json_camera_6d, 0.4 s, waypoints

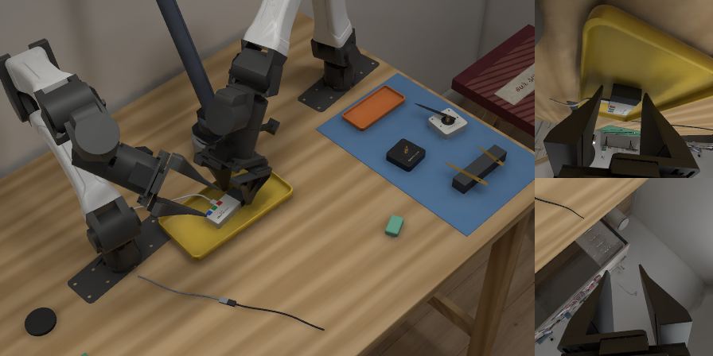R -91 32 1134, 90 41 13, 41 -91 0, 40. L -54 27 1408, -27 88 38, 79 43 -43, 54. Camera 1071, -7 -67 -74
{"right": {"position": [-0.091, 0.032, 1.134], "rotation": [-0.112, -0.056, 0.992, 0.413, -0.911, -0.005], "gripper": 0.040}, "left": {"position": [-0.054, 0.027, 1.408], "rotation": [0.546, -0.182, 0.818, 0.793, 0.429, -0.433], "gripper": 0.054}}

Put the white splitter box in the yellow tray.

{"right": {"position": [-0.091, 0.032, 1.134], "rotation": [-0.112, -0.056, 0.992, 0.413, -0.911, -0.005], "gripper": 0.039}, "left": {"position": [-0.054, 0.016, 1.399], "rotation": [0.548, -0.194, 0.813, 0.793, 0.430, -0.432], "gripper": 0.054}}
